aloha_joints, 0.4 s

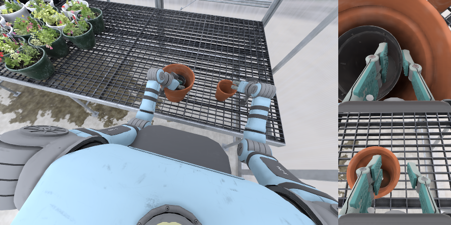R joints 29 10 82 11 -66 -1, 604 -268 154, 72 1 -69, 0 -100 -2, 45. L joints 25 -8 87 18 -79 -35, 536 63 133, 51 -43 -75, -63 -78 2, 24. Torso joints 372. Camera 81 16 681, 43 11 -90, 25 -97 0
[0.437, -0.148, 1.526, 0.307, -1.384, -0.613, 0.20, 0.515, 0.168, 1.432, 0.193, -1.146, -0.016, 0.37, 0.372]

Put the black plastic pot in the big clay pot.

[0.446, -0.147, 1.586, 0.305, -1.449, -0.591, 0.20, 0.514, 0.169, 1.434, 0.193, -1.147, -0.015, 0.37, 0.372]
